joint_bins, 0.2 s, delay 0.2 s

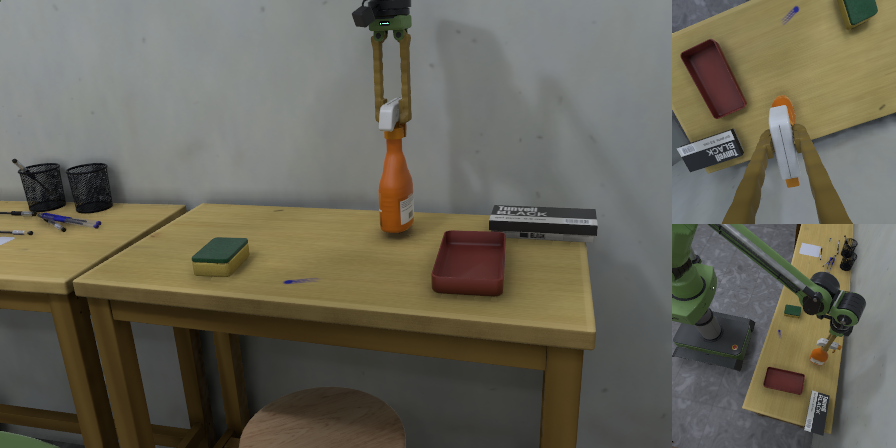R joints 18 37 110 0 89 -7, 842 -261 975, 0 0 -100, 19 98 0, 23. Torso joints 174. Camera -187 -456 1151, 90 27 -33, 27 -96 -7

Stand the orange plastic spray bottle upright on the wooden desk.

128 129 128 128 128 128 1 128
